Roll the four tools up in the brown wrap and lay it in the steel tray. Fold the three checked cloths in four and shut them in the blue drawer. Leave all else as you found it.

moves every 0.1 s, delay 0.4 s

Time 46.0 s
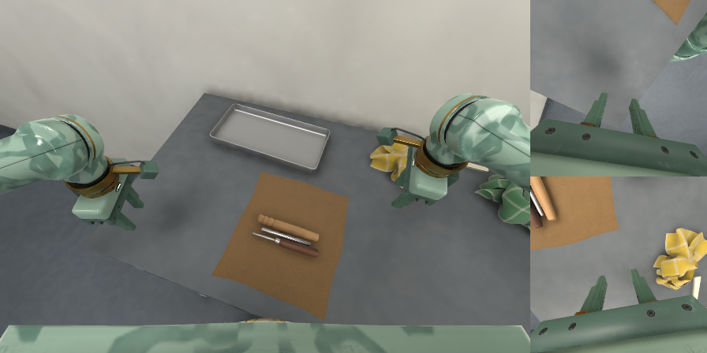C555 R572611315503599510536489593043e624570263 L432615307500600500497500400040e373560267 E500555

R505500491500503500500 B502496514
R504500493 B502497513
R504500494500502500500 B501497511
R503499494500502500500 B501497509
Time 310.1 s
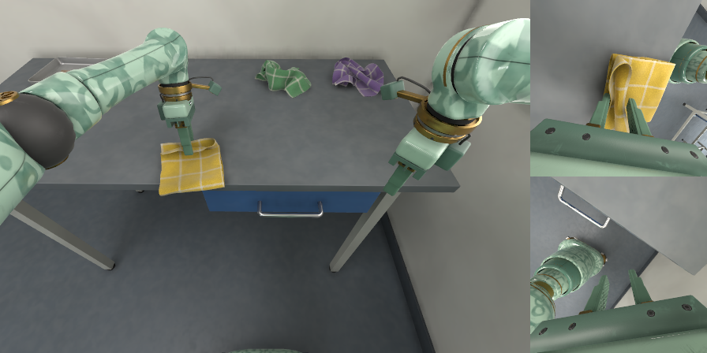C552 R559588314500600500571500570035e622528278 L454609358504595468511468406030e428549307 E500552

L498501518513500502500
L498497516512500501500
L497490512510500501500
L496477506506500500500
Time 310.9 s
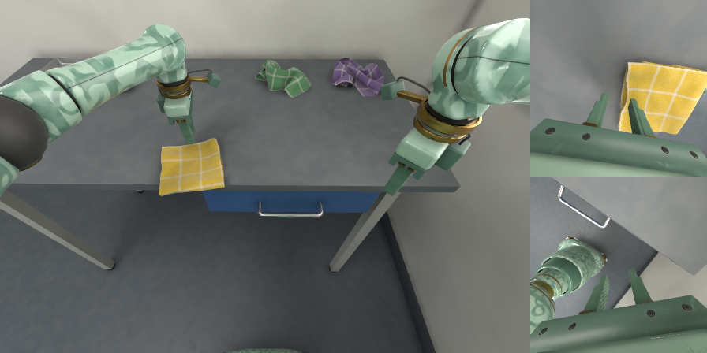C552 R559588314500600500571500570035e623528278 L452607370500600499512499401036e420549306 E500552

L481481466
L483487468
L486490474
L492494484
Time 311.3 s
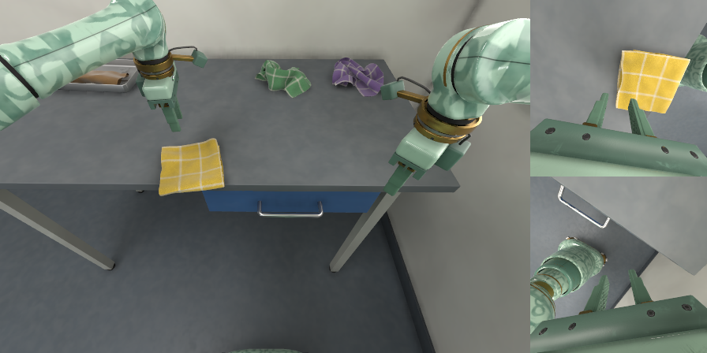C552 R559588314500600500571500570035e622528278 L447592364500600501512501401036e411542303 E500552

hold
hold
hold
hold
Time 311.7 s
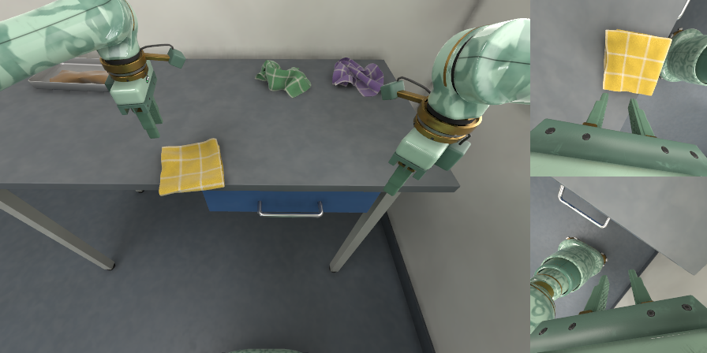C552 R559588314500600500571500570035e623528278 L441587353500600501512501401036e397539296 E500552

B501500499
B504500499
B506500498
B508499497
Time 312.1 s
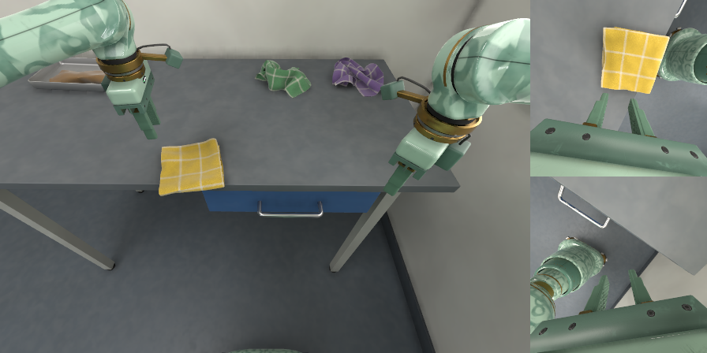C552 R559588314500600500571500570035e622528278 L440587352500600500512500401036e396538295 E500552

B510499496
B512499496
B514500495
B515500495
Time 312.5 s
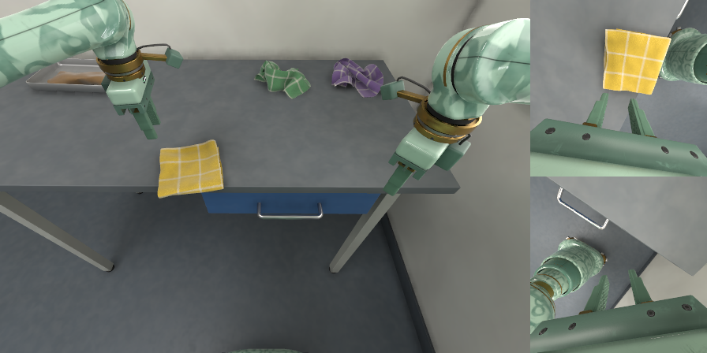C552 R559588314500600500571500570035e622528277 L440587352500600500512500401036e396538295 E500552

B517499494
B519499493
B520499493
B522499492
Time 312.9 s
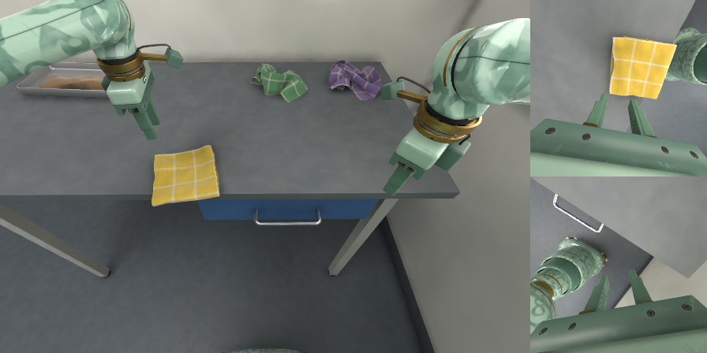C552 R559588314500600500571500570035e622528277 L440587352500600500512500401036e395538295 E500552

B523499492
B524499492
B525499491
B526499491
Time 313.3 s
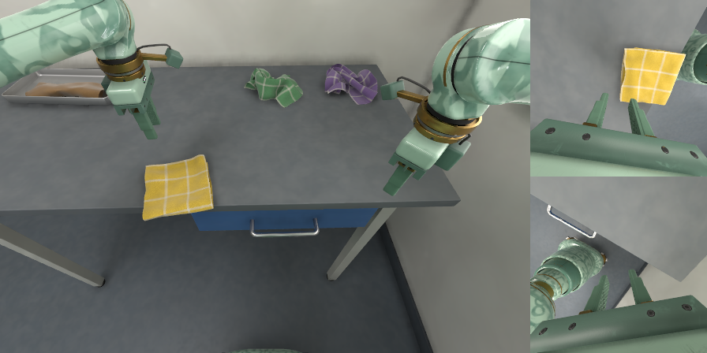C552 R559588314500600500571500570035e622528277 L440587352500600500512500401036e395538294 E500552

B526499491
B526499491
B527499490
B527498490
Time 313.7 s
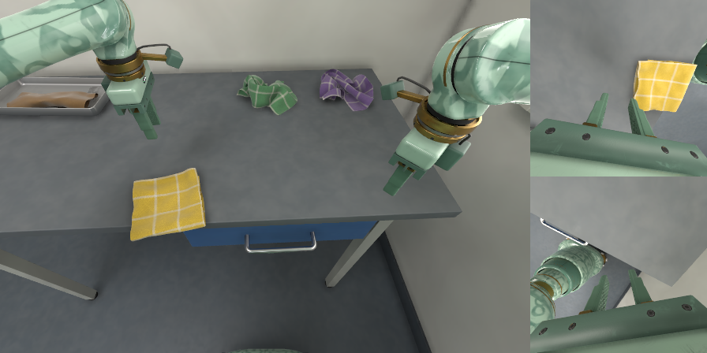C552 R559588314500600500571500570035e622528277 L440587352500600500512500401036e395538294 E500552

B528498490
B527499491
B527499491
B526499491
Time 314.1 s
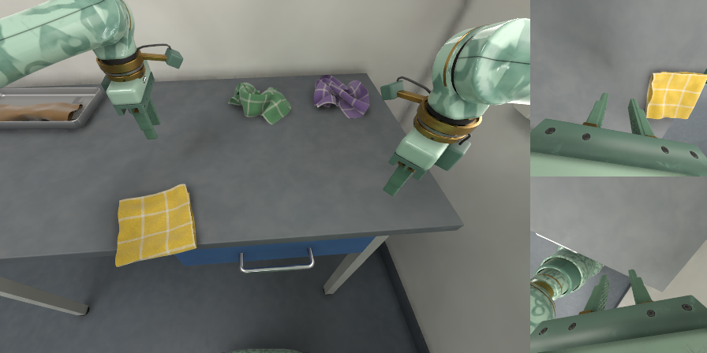C552 R559588314500600500571500570035e622528277 L440587352500600500512500401036e395538294 E500552

B526499491
B525499491
B524499491
B523499492
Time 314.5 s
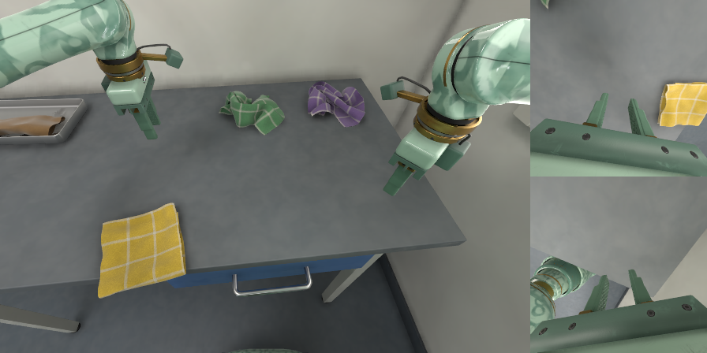C552 R559588314500600500571500570035e622528277 L440587352500600500512500401036e396538294 E500552

B522499493
B520499493
B519499493
B517499494
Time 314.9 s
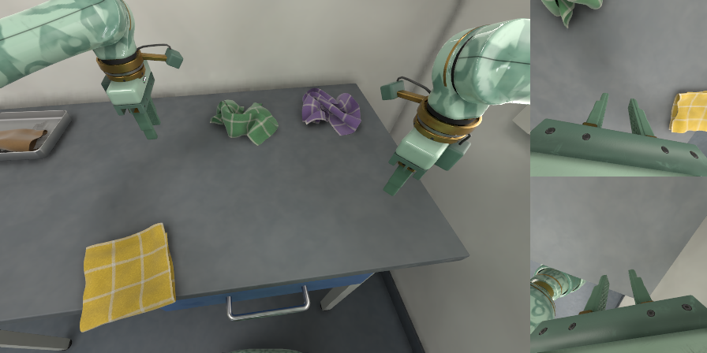C552 R559588314500600500571500570035e622528277 L440587352500600500512500401036e395538294 E500552

B516499494
B514499495
B512500496
B510500497
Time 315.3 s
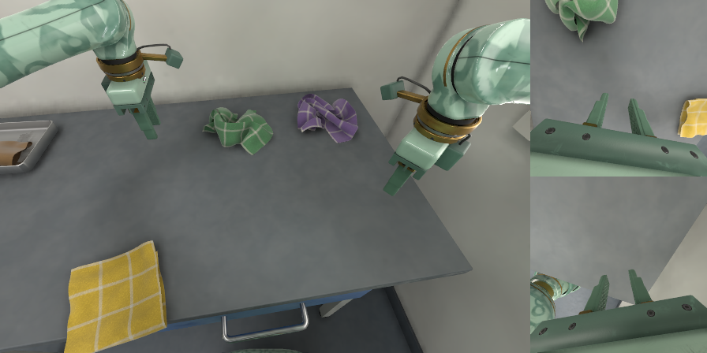C552 R559588314500600500571500570035e622528277 L440587352500600500512500401036e395538294 E500552

B508500497
B506499498
B504500498
hold
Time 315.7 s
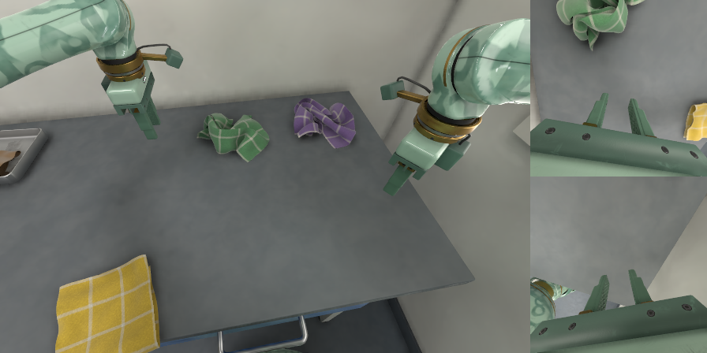C552 R559588314500600500571500570035e622528277 L440587352500600500512500401036e395538295 E500552

hold
hold
hold
hold
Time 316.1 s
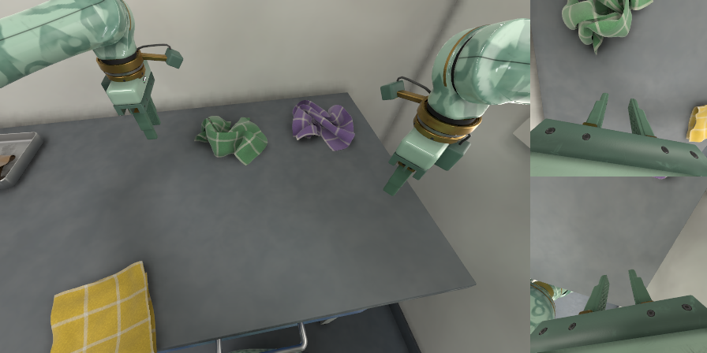C552 R559588314500600500571500570035e622528278 L440587352500600500512500401036e395538295 E500552

hold
R490500505500492500500 L506502508500496500500
R481500511500484500500 L513505517500493500500
R476501515500480500500 L517508524500491500500
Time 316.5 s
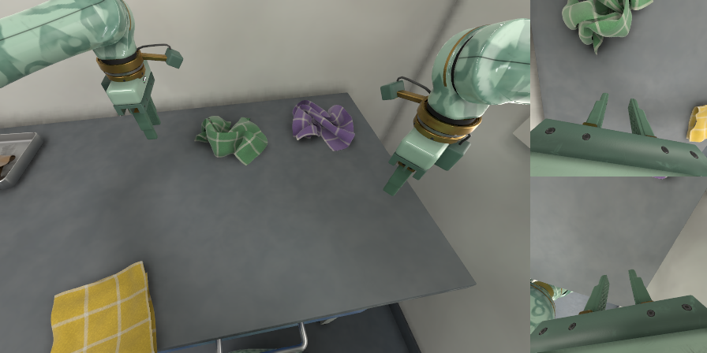C552 R559588314500600500571500570035e622528278 L440587352500600500512500401036e396538296 E500552

R476501514500481500500 L518509525500490500500
R475500513501481500500 L519510524501489500500
R476500513501480500500 L519511522501490501500
R476501513500480500500 L516513518501491501500
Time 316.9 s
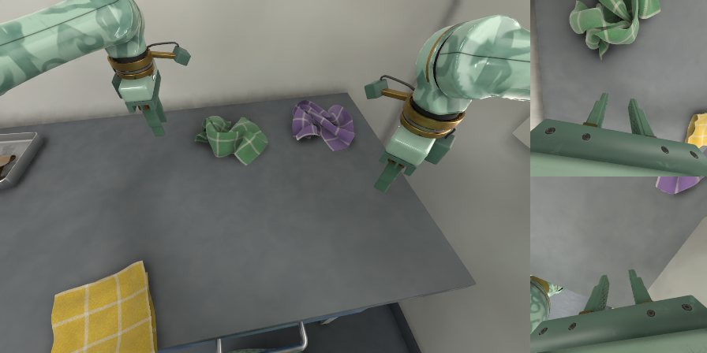C552 R554588317500600500560500580035e619528282 L444588357500600500518500402036e400538298 E500552

R476501514500481500500 L515515515501491500500
R476501513501481500500 L512514511501492500500
R476501513501481500500 L510512509501494500500
R476502513501481501500 L506507505501497500500
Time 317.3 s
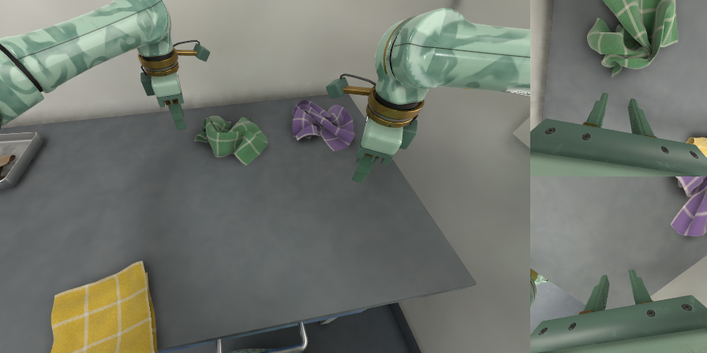C552 R544588323500600500535500594035e611529290 L451593367500600499532499405036e413540304 E500552

R476503514500480501500
R476503514501480500500
R476504513501481500500
R476505513501481500500
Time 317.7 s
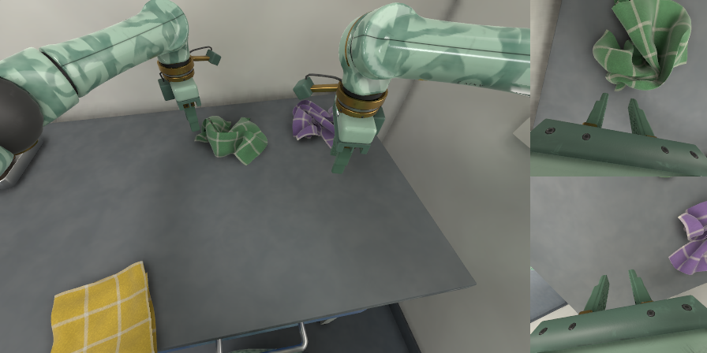C552 R534589329500600499508500600035e601531297 L456599371500600499542500409036e422543307 E500552

R476506513501481500500
R477506513501481500500
R477506512501481500497
R477507513501480500500
